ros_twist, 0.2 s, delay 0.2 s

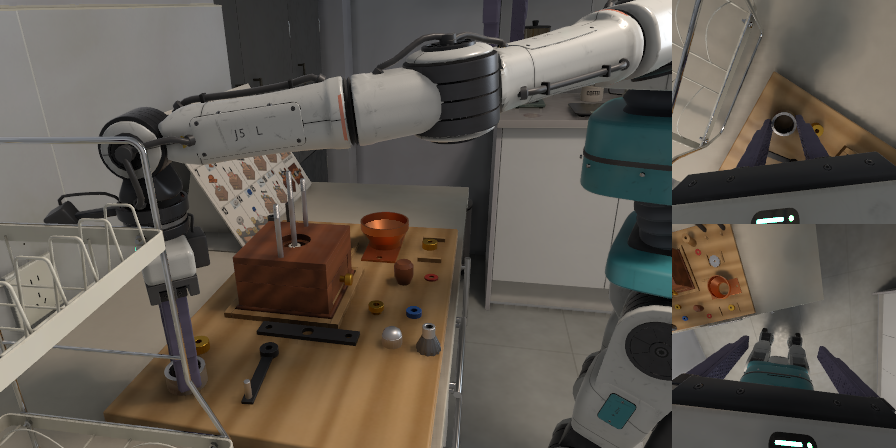R 305 7 347, 0 0 -100, 0 -100 0, 128. L 409 710 47, 0 0 -100, 87 -49 0, 44. Base. Camera -36 998 415, 56 -74 -38, -81 -58 -5

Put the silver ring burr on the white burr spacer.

right_twist: {linear: {x: 0.000, y: 0.000, z: 0.000}, angular: {x: 0.00, y: 0.00, z: 0.00}}
right_gripper: {position: 0.128}
left_twist: {linear: {x: 0.006, y: -0.054, z: 0.092}, angular: {x: 0.00, y: 0.00, z: 0.00}}
left_gripper: {position: 0.035}
cmd_vel: {linear: {x: 0.000, y: 0.000}, angular: {z: 0.00}}
